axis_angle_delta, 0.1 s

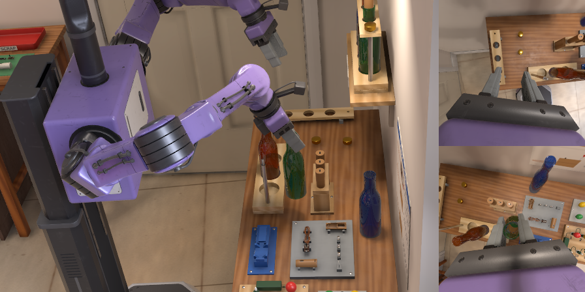R 509 -55 242, 43 13 -89, 31 -95 1, 28. L 471 329 251, 40 -13 -91, -31 -95 0, 44. Base. Camera 552 -1442 1288, -13 79 -60, 99 6 -13

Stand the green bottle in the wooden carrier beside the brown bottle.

right position: -3.3 5.4 -1.4; rotation: 0.11 0.05 0.99 4.2; gripper: 1.8
left position: 0.0 0.0 0.0
base: 0.0 0.0 0.0
